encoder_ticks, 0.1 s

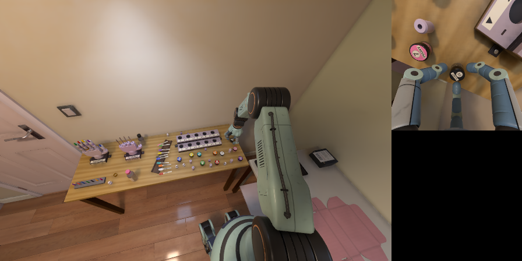R joints 23 57 80 5 35 -22, 504 -234 715, 0 0 -100, 100 -10 0, 42, tips 0 -29 147, 25 14 146, -25 14 147. Torso joints 262. Base. Camera 46 187 1506, 61 -19 -77, -30 -95 0
2310,2700,2962,2110,2443,1803,42,0,-29,147,25,14,146,-25,14,147,262,0,0,2048

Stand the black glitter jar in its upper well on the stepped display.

2310,2699,2963,2110,2442,1803,36,0,-24,147,21,12,146,-20,12,147,262,0,0,2048
